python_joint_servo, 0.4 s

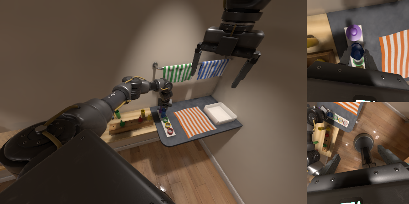R joints 144 -14 -110 66 -84 61 164, 454 56 618, 0 0 -100, 0 -100 0, 110. L joints 74 24 -93 53 -65 -18 144, 677 317 121, 23 12 -97, 47 -88 0, 36. Torso joints 879. Base. Head 35 44. Camera 118 47 779, 60 41 -69, 57 -82 0
right.servo_j([2.511, -0.252, -1.925, 1.158, -1.474, 1.064, 2.858])
right.gripper.move(0.110)
left.servo_j([1.294, 0.424, -1.615, 0.922, -1.137, -0.321, 2.512])
left.gripper.move(0.036)
torso.move(0.879)
base.move(0.000, 0.000, 0.000)
head.move(0.603, 0.761)

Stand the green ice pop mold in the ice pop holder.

right.servo_j([2.511, -0.251, -1.922, 1.160, -1.475, 1.062, 2.860])
left.servo_j([1.326, 0.448, -1.592, 0.980, -1.194, -0.332, 2.545])
left.gripper.move(0.040)
